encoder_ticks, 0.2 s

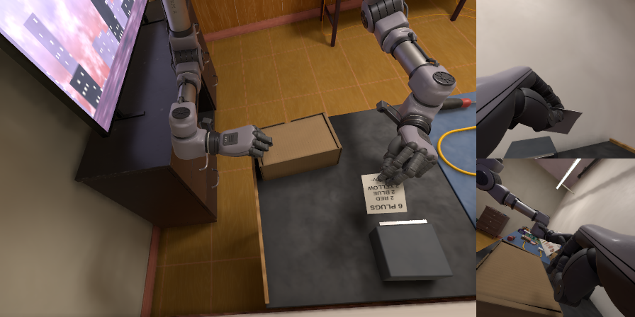R joints -4 8 106 85 -84 -71, 377 -68 138, 2 67 -74, 16 73 66, 0, tips 21 44 80, 20 48 125, 5 43 75, -11 40 66, -27 38 60. L joints -2 16 94 118 -33 -70, 537 164 172, 56 -72 -41, -63 -5 -77, 0, tips 15 -43 123, 21 -53 125, 5 -60 124, -12 -43 56, -28 -40 51. Torso joints 555. Base. Camera 765 -69 700, -54 -13 -83, 8 98 -20
2007,2141,3255,3021,1096,1245,0,21,44,80,20,48,125,5,43,75,-11,40,66,-27,38,60,2027,2234,3112,3393,1672,1253,0,15,-43,123,21,-53,125,5,-60,124,-12,-43,56,-28,-40,51,555,0,0,2048

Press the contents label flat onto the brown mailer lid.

2007,2140,3255,3020,1097,1245,0,21,44,80,21,47,125,5,43,74,-11,40,66,-27,38,60,1933,2199,3199,3438,1715,1182,0,17,-51,120,20,-46,122,5,-58,123,-12,-43,56,-27,-40,51,555,0,0,2048
